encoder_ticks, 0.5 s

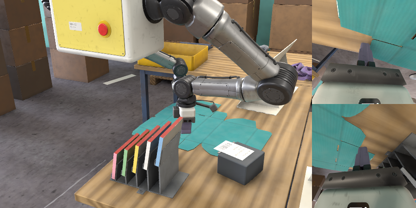R joints 31 44 -93 127 32 -82 141, 210 -157 928, -3 0 -100, -80 -60 3, 0. L joints 57 6 -98 44 63 -51 -39, 606 71 871, 20 0 -98, -98 0 -20, 0. Torso joints 562. Base. Camera -806 -699 1535, 77 51 -40, 54 -84 -3
2406,2554,988,3488,2407,1116,3654,0,2701,2118,930,2548,2765,1464,1602,0,562,0,0,2048

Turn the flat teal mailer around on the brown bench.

2325,2509,965,3399,2295,1168,3743,0,2701,2120,929,2551,2763,1464,1605,0,562,0,0,2048
